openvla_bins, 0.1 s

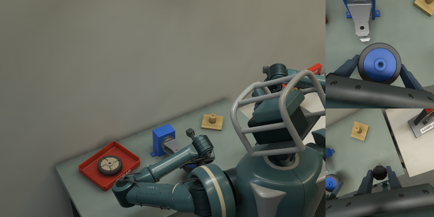R 383 -1 1859, -11 58 81, 94 -21 28, 34. L 123 212 1848, -7 40 91, 98 -12 13, 99. Base. Camera 1428, -1 -77 -64

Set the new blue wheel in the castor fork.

128 128 128 128 128 128 54 121 130 128 128 126 127 204 128 128 128
